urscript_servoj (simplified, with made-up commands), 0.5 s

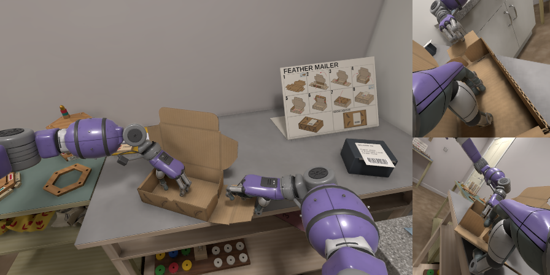R joints 88 48 -62 61 139 -82 -98, 529 -206 45, -3 51 -86, -6 86 51, 30, tips 17 15 107, 16 78 108, 6 43 74, -10 40 66. L joints 107 31 -89 81 104 -53 -47, 543 19 18, 0 0 -100, -4 100 0, 47, tips 15 -16 125, 24 -78 126, 6 -78 125, -10 -40 67. Torso joints 334. Base. Camera 146 -297 558, 75 34 -57, 37 -93 -7
right: servoj([1.5395, 0.8461, -1.0886, 1.0662, 2.4220, -1.4265, -1.7051])
right: rq_move(174)
right: set_thumb([0.017, 0.015, 0.107])
right: set_index([0.016, 0.078, 0.108])
right: set_middle([0.006, 0.043, 0.074])
right: set_ring([-0.010, 0.040, 0.066])
left: servoj([1.8672, 0.5369, -1.5466, 1.4169, 1.8155, -0.9284, -0.8241])
left: rq_move(130)
left: set_thumb([0.015, -0.016, 0.125])
left: set_index([0.024, -0.078, 0.126])
left: set_middle([0.006, -0.078, 0.125])
left: set_ring([-0.010, -0.040, 0.067])
set_torso([0.334])
set_base([0.000, 0.000, 0.0000])

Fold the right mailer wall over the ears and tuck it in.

right: servoj([1.5823, 0.8424, -1.0802, 1.1709, 2.5130, -1.3377, -1.5995])
right: rq_move(178)
right: set_thumb([0.016, 0.016, 0.106])
right: set_index([0.016, 0.078, 0.107])
right: set_middle([0.006, 0.044, 0.075])
left: servoj([1.8626, 0.5272, -1.5662, 1.4010, 1.7946, -0.9323, -0.8183])
left: rq_move(136)
left: set_index([0.024, -0.076, 0.125])
left: set_middle([0.007, -0.076, 0.126])
set_torso([0.332])
